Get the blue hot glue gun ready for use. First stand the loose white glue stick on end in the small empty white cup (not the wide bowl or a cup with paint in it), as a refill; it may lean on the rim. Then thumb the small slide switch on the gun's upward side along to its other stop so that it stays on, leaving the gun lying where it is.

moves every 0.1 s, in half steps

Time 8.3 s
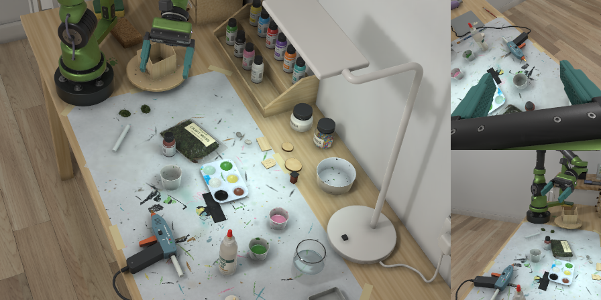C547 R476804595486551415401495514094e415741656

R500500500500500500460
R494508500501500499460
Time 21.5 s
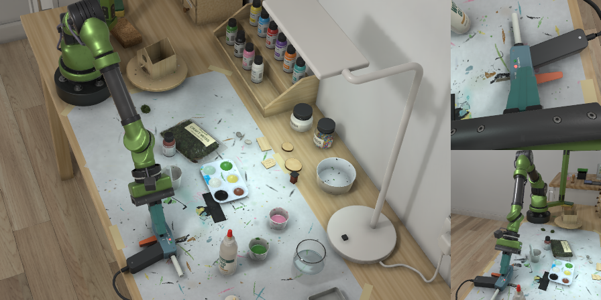C547 R478863518524579444408500461000e432767600

R499478504
R500474506
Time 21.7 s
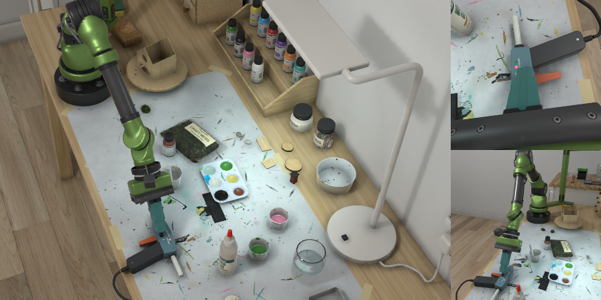C547 R478860519524579443408500460000e431765601

R497476506
R499484504
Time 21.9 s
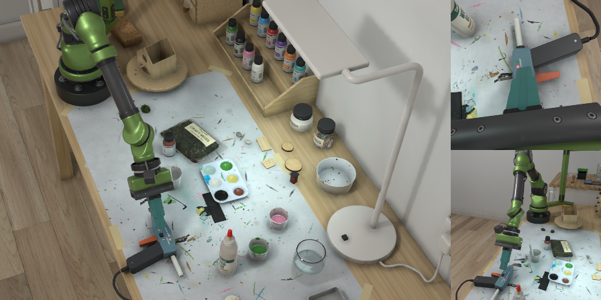C547 R478857519524579443408500460000e429764602

hold
hold
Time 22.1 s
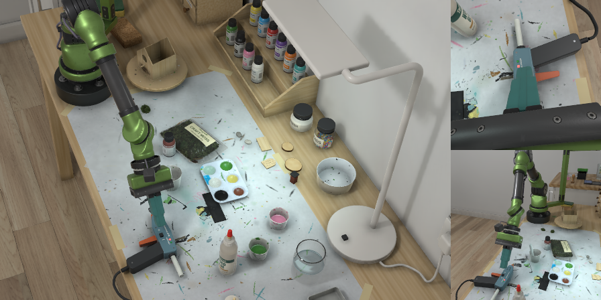C547 R477857520524579443408500461000e429764603

R500486497500500500540
R500468500500500500540e491488510
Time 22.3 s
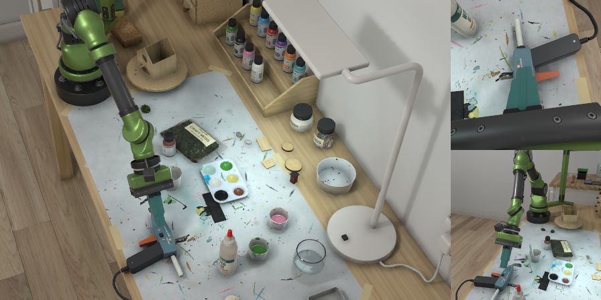C547 R477856519524579444408500460000e428763603

R496448507500500500540e486476525
R494436516500500500540e482466535
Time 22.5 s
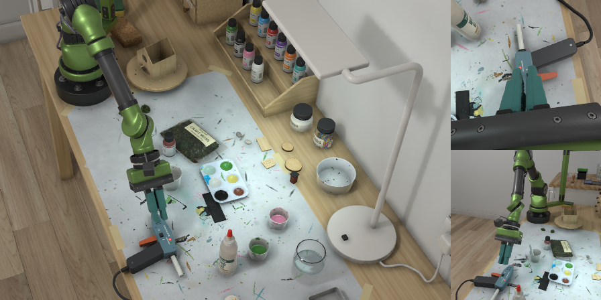C547 R477850520524579443408500460017e427761605

R490432523500500500540e483462543
R489436528500500500540e487464547
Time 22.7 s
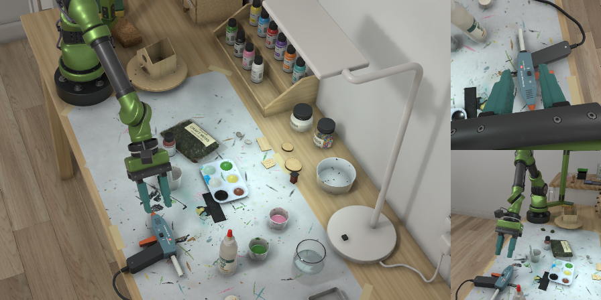C547 R476843523524579443408500461045e425756610

R490450523500500500540e492472541
R492468517500500500534e496482529
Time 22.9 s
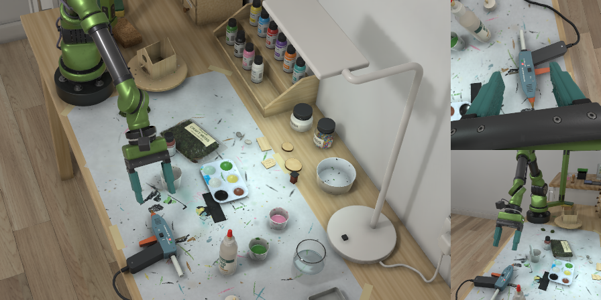C547 R475837525524579443408500461074e424753615

R498484509e499492516
R499494501e502498504
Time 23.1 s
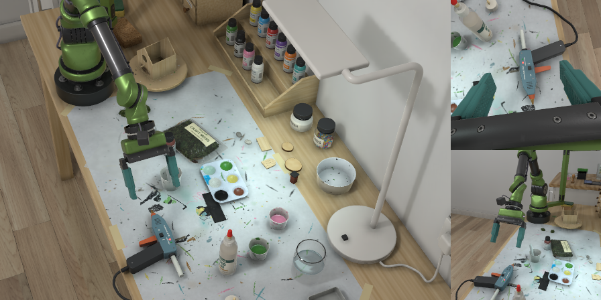C547 R474835526524578443408500460094e424752617

hold
hold
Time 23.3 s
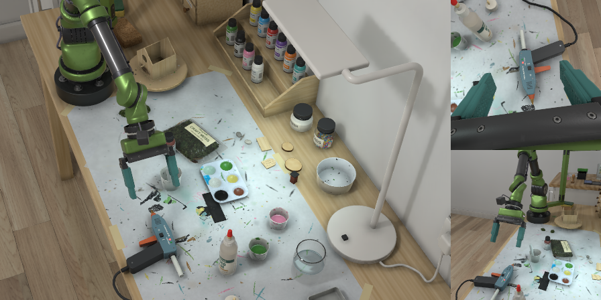C547 R474834526524579443408500461094e424752617

hold
hold
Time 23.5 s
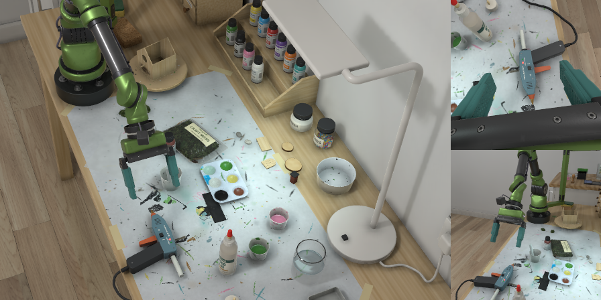C547 R474834526524579443408500461094e424752617

hold
hold
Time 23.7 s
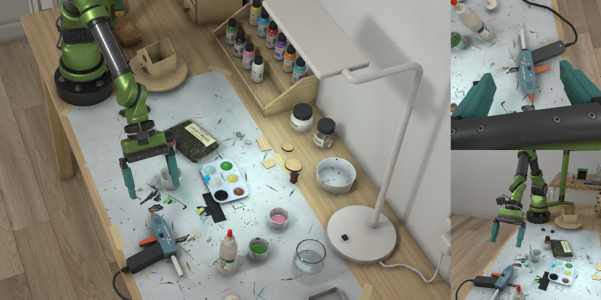C547 R474834526524579443408500461094e424752617

hold
hold
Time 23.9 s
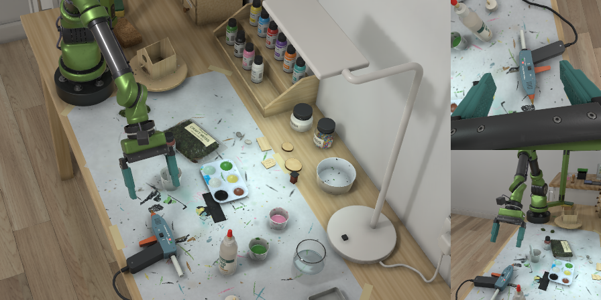C547 R474834526524579443408500461094e424752617

done
